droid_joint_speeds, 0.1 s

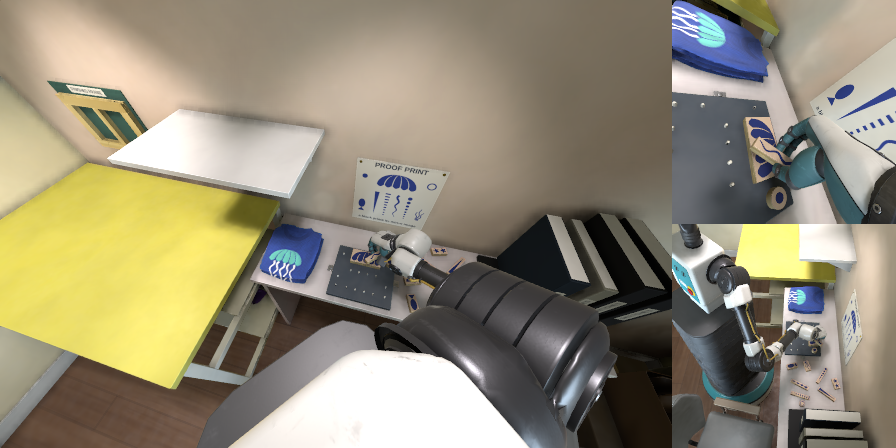R joints -28 41 105 25 -37 18, 321 -419 73, 1 -1 -100, 100 -2 1, 14, tips 15 33 124, 24 62 125, 7 62 125, -10 42 56, -22 42 51. Torso joints 410. Base. Head -34 52. Camera 55 -48 806, 51 -35 -79, -57 -82 0

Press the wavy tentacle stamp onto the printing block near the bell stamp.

[-0.07, 0.00, 0.20, 0.46, -0.02, -0.85, 1.00, 0.000, 0.000, 0.000, 0.000, 0.000, 0.000, 0.000, 0.000, 0.000, 0.000, 0.000, 0.000, 0.000, 0.000, 0.000, 0.000, 0.000, 0.000, 0.00, 0.00, 0.00]
